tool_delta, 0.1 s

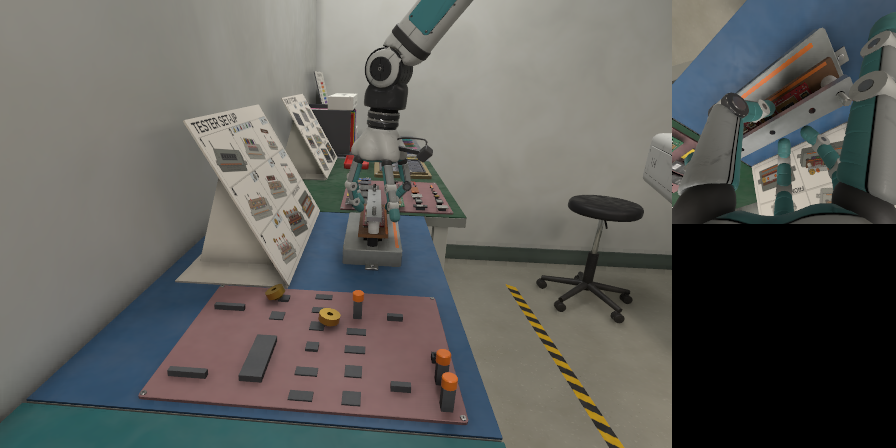R 79 233 816, -6 100 3, -99 -7 8, 45, tips 0 -31 147, 112 -36 130, 18 25 147, -17 25 147, -113 -37 129. Camera 322, 1 32 95, 100 -2 0

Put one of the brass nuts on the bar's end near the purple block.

R501501490500500500496t500504500i500500500m498497500r501498500l501500500
